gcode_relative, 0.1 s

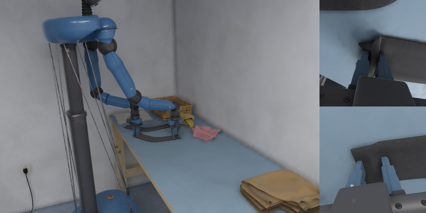R 525 -207 15, 1 0 -100, -98 19 -1, 32. L 296 -9 14, 1 0 -100, 39 -92 0, 17. Base. Camera -389 -1885 788, 41 87 -28, 90 -44 -5

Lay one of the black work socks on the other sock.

T1 G91 G1 X-1.2 Y0.3 Z0.0 A0.0 B0.0 C0.0 S22.2
T2 G91 G1 X0.6 Y-1.8 Z0.0 A0.0 B0.0 C0.0 S9.5
